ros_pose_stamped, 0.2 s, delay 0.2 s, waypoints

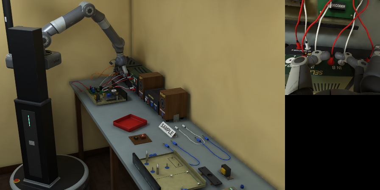R 600 -371 925, 13 -8 -99, 68 73 4, 12, tips 0 -19 158, 30 123 158, 0 17 160, -30 123 158. Base. Camera -2004 -1590 1860, 87 35 -36, 37 -93 0
pose: {position: {x: 0.6004, y: -0.3705, z: 0.9252}, orientation: {x: 0.364, y: 0.928, z: -0.011, w: 0.077}}
gripper: {position: 0.0121}
thumb: {thumb_x: 0.0000, thumb_y: -0.0188, thumb_z: 0.1582}
index: {index_x: 0.0303, index_y: 0.1233, index_z: 0.1582}
middle: {middle_x: 0.0000, middle_y: 0.0167, middle_z: 0.1603}
ring: {ring_x: -0.0303, ring_y: 0.1233, ring_z: 0.1582}
base: {forward: 0.0000, left: 0.0000, turn_left: 0.000}

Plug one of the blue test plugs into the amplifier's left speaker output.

pose: {position: {x: 0.5706, y: -0.3498, z: 0.9684}, orientation: {x: 0.479, y: 0.875, z: -0.018, w: 0.070}}
gripper: {position: 0.0149}
thumb: {thumb_x: 0.0000, thumb_y: -0.0199, thumb_z: 0.1583}
index: {index_x: 0.0303, index_y: 0.1245, index_z: 0.1566}
middle: {middle_x: 0.0000, middle_y: 0.0177, middle_z: 0.1605}
ring: {ring_x: -0.0303, ring_y: 0.1244, ring_z: 0.1572}
base: {forward: 0.0003, left: 0.0000, turn_left: -0.001}
